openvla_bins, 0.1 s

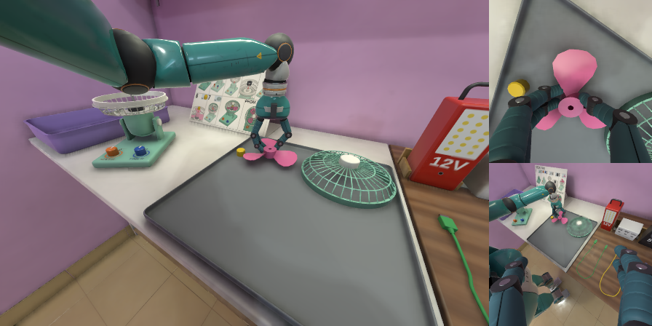R 275 -97 -161, -16 18 97, 99 3 16, 126, tips 0 -75 146, 12 74 147, -12 74 147. L 76 -51 494, 1 84 54, 100 4 -8, 23, tips 0 21 144, 12 -17 146, -12 -22 146. Base. Head 46 32. Camera 258, 0 -85 -53

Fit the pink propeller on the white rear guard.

128 128 128 128 128 128 255 128 128 128 128 128 128 128 128 128 128 125 126 128 128 128 16 128 128 128 128 128 128 128 128 128 128 128 128 128 128
